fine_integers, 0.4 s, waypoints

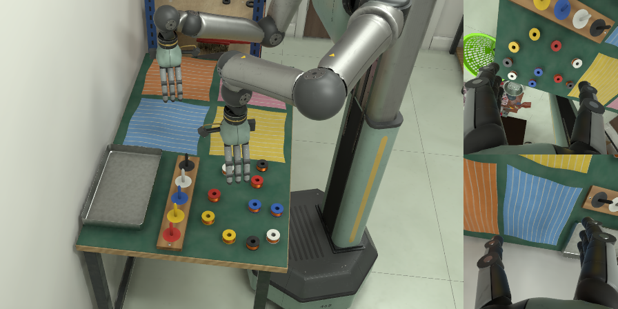R 544 -134 197, 0 0 -100, 0 100 0, 126, tips 0 -75 145, 23 74 147, 0 74 147, -23 74 147. L 414 255 225, 0 0 -100, 0 -100 0, 126, tips 0 76 145, 23 -74 147, 0 -74 147, -23 -74 147. Base. Camera 652 1269 1294, -16 -68 -71, -98 18 4
54394,-13393,19675,3,-31380,27,12610,0,-7529,14510,2303,7361,14675,0,7361,14675,-2303,7361,14675,41424,25498,22528,31396,3,-55,12610,0,7574,14486,2303,-7407,14654,0,-7407,14654,-2303,-7407,14654,0,0,0

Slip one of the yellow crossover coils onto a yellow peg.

54332,-13365,19740,1,-31405,16,12610,0,-7528,14510,2303,7360,14675,0,7360,14675,-2303,7360,14675,41346,25571,22544,31405,4,-15,12610,0,7574,14486,2303,-7407,14654,0,-7407,14654,-2303,-7407,14654,4929,-534,-162
